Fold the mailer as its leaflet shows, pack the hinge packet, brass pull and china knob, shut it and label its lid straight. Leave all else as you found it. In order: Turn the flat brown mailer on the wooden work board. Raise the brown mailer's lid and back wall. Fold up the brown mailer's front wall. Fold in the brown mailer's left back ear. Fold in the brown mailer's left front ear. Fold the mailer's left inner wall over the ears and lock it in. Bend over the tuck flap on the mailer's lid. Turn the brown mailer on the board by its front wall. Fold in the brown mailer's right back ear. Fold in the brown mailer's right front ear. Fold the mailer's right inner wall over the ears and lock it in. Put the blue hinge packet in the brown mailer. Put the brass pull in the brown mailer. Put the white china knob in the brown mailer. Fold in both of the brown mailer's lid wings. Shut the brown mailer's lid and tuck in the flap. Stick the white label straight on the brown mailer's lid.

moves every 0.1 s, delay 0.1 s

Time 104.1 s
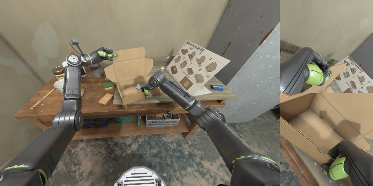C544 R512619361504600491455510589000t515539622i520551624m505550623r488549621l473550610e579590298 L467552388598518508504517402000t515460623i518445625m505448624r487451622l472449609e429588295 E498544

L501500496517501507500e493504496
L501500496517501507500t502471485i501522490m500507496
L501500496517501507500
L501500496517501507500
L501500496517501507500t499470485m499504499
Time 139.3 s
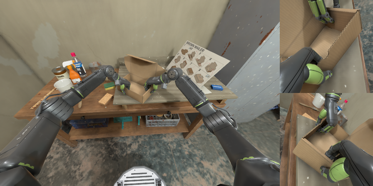C544 R519611367488599508414485549015t516534622i521565625m504565623r488562621l473566609e586590295 L476617372492600495417490446000t517459624i517447625m504451623r488454619l472449609e420573299 E498544

R501502498t502518494i500484495m500497500l500498500
R502502497t502519493i499482494m500496499
R502501497t502521492i499482494m501496499r500497499l499498500
R502499496i499480493m501495498
R503498496t503521491i500479493r500496499
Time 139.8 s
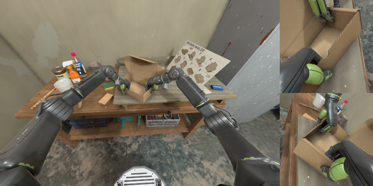C544 R520611366488599507414485548013t516537623i520565625m504565624r488562621l472563609e588590294 L476617372492600495417490446000t518459624i517447624m504451623r488454619l472449609e421573299 E498544

R505497496t503522491i500478492m500494498
R505497496
Rt502523490i498476491m500493498r501495498
R504498499t502524489i498475490
hold
hold
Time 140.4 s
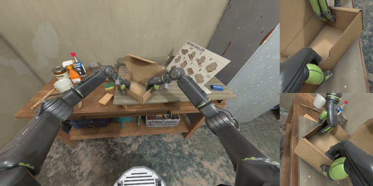C544 R520610365488599507413486548013t517538623i520566625m504565624r488562621l472563610e588590294 L477617372492600495416491446000t518459624i517447625m504451623r488454619l472449609e421573299 E498544

R505497499
R506495498
hold
hold
hold
